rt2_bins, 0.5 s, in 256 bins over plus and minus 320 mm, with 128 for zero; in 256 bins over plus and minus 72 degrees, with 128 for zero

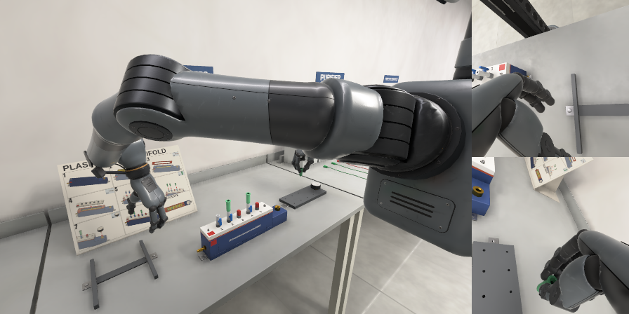R 586 -178 131, 10 0 -99, 53 85 5, 4, tips 17 37 123, 24 57 124, 6 57 124, -13 41 59. L 527 515 133, 37 23 -90, 67 60 44, 72, tips 17 -2 124, 28 -91 125, 6 -91 125, -13 -41 67. Base. Camera -87 522 491, 84 -44 -30, -47 -88 -2

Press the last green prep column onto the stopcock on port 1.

0 124 177 155 141 98 127 255 128 130 127 128 127 127 128 127 127 128 128 128 128 128 128 128 128 128 63 128 128 128 128 128 128 128 128 128 128 128 128 128 128 128
